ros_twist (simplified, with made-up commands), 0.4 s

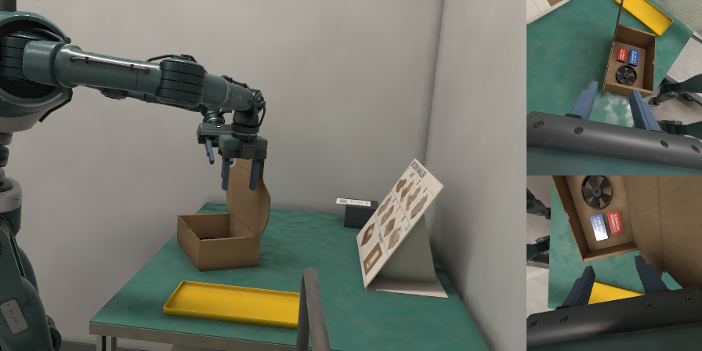R 529 -209 973, -1 10 -100, 99 -11 -2, 62. L 603 73 987, -9 -70 -71, -99 10 3, 49. Base. Camera -43 -1393 1251, 47 86 -19, 88 -46 6

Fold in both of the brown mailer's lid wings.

right_twist: {linear: {x: 0.073, y: -0.134, z: 0.066}, angular: {x: 0.07, y: 0.01, z: -0.14}}
right_gripper: {position: 0.051}
left_twist: {linear: {x: 0.026, y: -0.055, z: -0.056}, angular: {x: 0.01, y: 0.01, z: 0.02}}
left_gripper: {position: 0.024}
cmd_vel: {linear: {x: 0.000, y: 0.000}, angular: {z: 0.000}}
